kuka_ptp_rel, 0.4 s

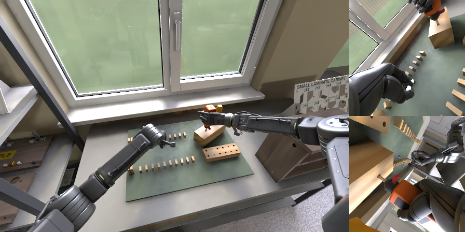R joints 80 55 -118 73 39 32 -39, 650 -293 903, 95 10 -28, -12 99 -6, 21, tips 15 20 104, 18 57 105, 3 50 103, -11 50 102, -23 82 89. L joints 45 6 -58 77 19 -68 37, 573 -54 824, 0 0 -100, -94 33 0, 7, tips 13 -29 104, 20 -47 105, 5 -50 105, -8 -35 49, -18 -34 44. Torso joints 729. Base. Head -12 42. Camera 136 -19 1406, 72 -15 -67, -21 -98 0

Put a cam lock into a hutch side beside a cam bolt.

R: PTP_REL {A1 -0.42, A2 -5.53, A3 -0.76, A4 -9.37, A5 -1.30, A6 3.47, A7 4.79}
R: GRIP(6.1)
R: SET_ring({ring_x 0.5, ring_y -1.4, ring_z -0.5})
R: SET_little({little_x 0.1, little_y 0.4, little_z -0.4})
L: GRIP(0.0)
